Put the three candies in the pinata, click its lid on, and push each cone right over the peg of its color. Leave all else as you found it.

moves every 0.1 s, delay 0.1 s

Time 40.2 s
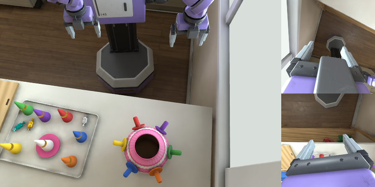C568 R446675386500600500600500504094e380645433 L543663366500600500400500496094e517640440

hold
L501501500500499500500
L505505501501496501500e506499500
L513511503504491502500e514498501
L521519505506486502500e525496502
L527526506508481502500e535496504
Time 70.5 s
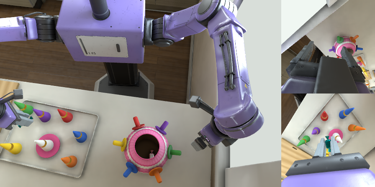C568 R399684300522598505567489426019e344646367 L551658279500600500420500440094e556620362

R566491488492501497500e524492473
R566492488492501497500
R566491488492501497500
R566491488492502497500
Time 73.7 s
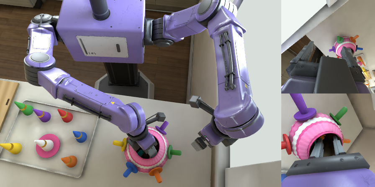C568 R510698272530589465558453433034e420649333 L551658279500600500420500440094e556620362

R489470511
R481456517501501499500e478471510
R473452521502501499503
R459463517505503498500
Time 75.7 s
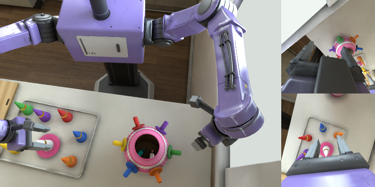C568 R419686283546589502527488404056e351651352 L551658279500600500420500440094e556620362

R462523502510504498500
R479517501
R491509500503501500500
R498502500
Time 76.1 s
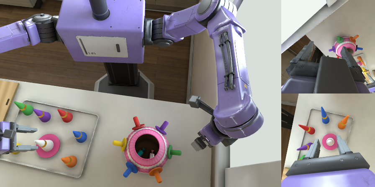C568 R404693284549586510521499402056e346656355 L551658279500600500420500440094e556620362

hold
hold
R500514500
R500528499
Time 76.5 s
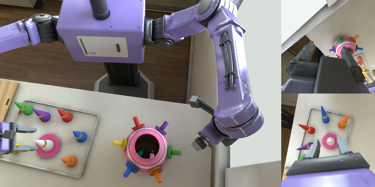C568 R404693284549587510521500402056e346656355 L551658279500600500420500440094e556620362

R500543499
R500548499
R499544500
R500534500
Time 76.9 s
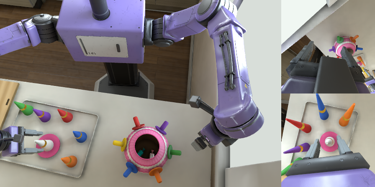C568 R404708283549587511521500402056e345660355 L551658279500600500420500440094e556620362

R500520500
hold
hold
R500500500500500501472
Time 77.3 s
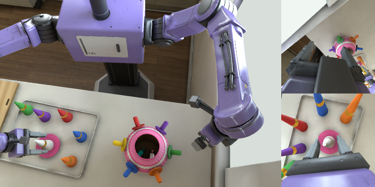C568 R404715283549586511521500402056e344663355 L551658279500600500420500440094e556620362

hold
hold
hold
R500497501
R500483501
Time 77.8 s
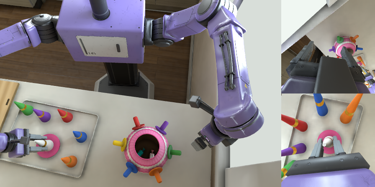C568 R404715283548587511521500402034e344663355 L551658279500600500420500440094e556620362

R500465500500501500490
R500447500500502500500
R501437500500503500500
R506433500500503500500
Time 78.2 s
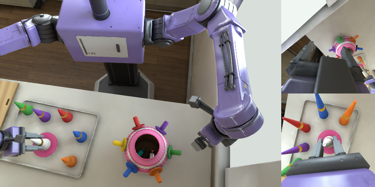C568 R404705283548587510520500402033e345660355 L551658279500600500420500440094e556620362

R513434499500505500500
R529444498500507500500
R544455497500509500500
R557470496500511500500
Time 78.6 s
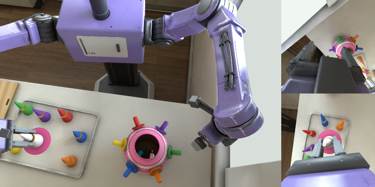C568 R408682283549587507514500401033e349651355 L551658279500600500420500440094e556620362

R564481496500512500500
R568488496499512500500
R569490496499512500500
R568491496499512500500
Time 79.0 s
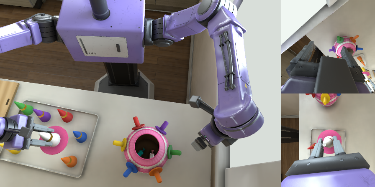C568 R426674282549587502502501400033e358646349 L551658279500600500420500440094e556620362

R568491495500513499500
R568491495500513499500
R569490495499513499500
R569490495499512500500e550486488
